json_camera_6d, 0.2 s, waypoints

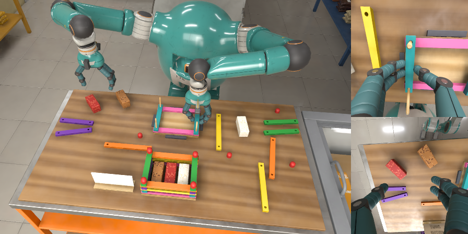R -292 -125 1034, 0 67 74, 99 8 -7, 90, tips 0 -54 145, 12 53 147, -12 52 146. L 83 6 1057, 3 67 74, -99 -7 11, 15, tips 0 17 146, 12 -16 147, -12 -15 147. Base. Camera 839, 0 -67 -74
{"right": {"position": [-0.292, -0.125, 1.034], "rotation": [0.104, -0.741, 0.664, 0.995, 0.078, -0.069], "gripper": 0.090, "thumb": [0.000, -0.054, 0.145], "index": [0.012, 0.053, 0.147], "middle": [-0.012, 0.052, 0.146]}, "left": {"position": [0.083, 0.006, 1.057], "rotation": [-0.126, 0.740, -0.661, -0.992, -0.074, 0.106], "gripper": 0.015, "thumb": [0.000, 0.017, 0.146], "index": [0.012, -0.016, 0.147], "middle": [-0.012, -0.015, 0.147]}, "base": [0.000, 0.000, 0.000]}

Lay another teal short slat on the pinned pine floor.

{"right": {"position": [-0.292, -0.124, 1.034], "rotation": [0.104, -0.741, 0.664, 0.995, 0.078, -0.069], "gripper": 0.090, "thumb": [0.000, -0.054, 0.145], "index": [0.012, 0.053, 0.146], "middle": [-0.012, 0.053, 0.146]}, "left": {"position": [0.083, 0.006, 1.057], "rotation": [-0.126, 0.740, -0.661, -0.992, -0.074, 0.107], "gripper": 0.020, "thumb": [0.000, 0.020, 0.146], "index": [0.012, -0.020, 0.147], "middle": [-0.012, -0.018, 0.147]}, "base": [0.000, 0.000, 0.000]}
